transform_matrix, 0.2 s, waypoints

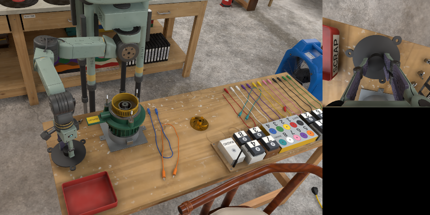R 614 -361 62, 0 0 -100, -97 -25 0, 38. Base. Camera 1357 -430 998, -62 38 -69, 41 90 13
matrix: 0.248 -0.969 -0.002 0.614 -0.969 -0.248 0.003 -0.361 -0.003 0.001 -1.000 0.062; gripper: 0.038
base: 0.000 0.000 0.000

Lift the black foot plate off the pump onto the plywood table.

matrix: 0.253 -0.968 0.000 0.613 -0.968 -0.253 0.009 -0.358 -0.008 -0.002 -1.000 0.026; gripper: 0.030
base: -0.001 0.000 0.000
